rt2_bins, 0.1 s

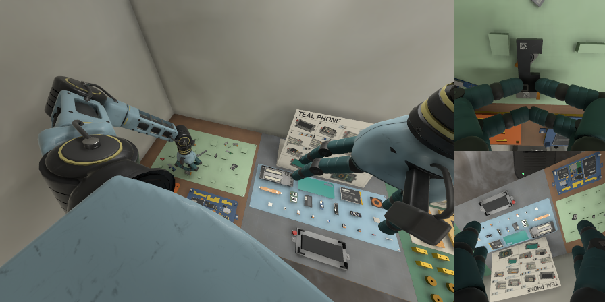R 280 -54 488, 0 0 -100, 0 100 0, 112, tips 19 -66 131, 19 66 131, -19 66 131, -19 -66 131. L 269 402 25, -16 -6 -99, 37 -93 0, 11, tips 19 13 109, 19 -14 109, -19 -6 107, -19 6 108. Base. Camera 109 44 718, 43 32 -84, 60 -80 0

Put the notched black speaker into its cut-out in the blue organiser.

0 128 128 128 128 128 128 0 128 128 128 128 128 128 128 128 128 128 128 128 126 110 128 129 127 161 255 128 128 128 128 128 128 128 128 128 128 128 128 128 128 128
